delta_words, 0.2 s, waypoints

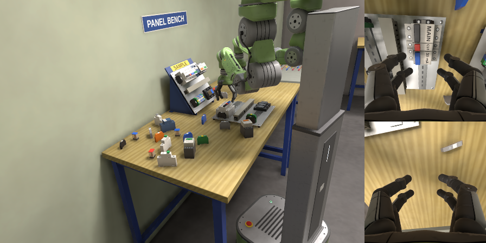R 357 485 1653, 0 100 -1, -75 0 66, 54, tips 18 -35 146, 18 35 147, -18 34 146, -18 -34 146. L 214 505 1346, 0 100 0, -84 0 55, 77, tips 18 46 147, 18 -47 147, -18 -35 146, -18 36 146. Base. Camera 614, -4 42 90, 99 10 0

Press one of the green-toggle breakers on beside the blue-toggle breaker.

R right 0 open 1t500499500i500500500m500500500r500500500 L left 37 up 6 near 21 ccw 2 close 1t500498501i500500499m500492501r500508501 B500500500
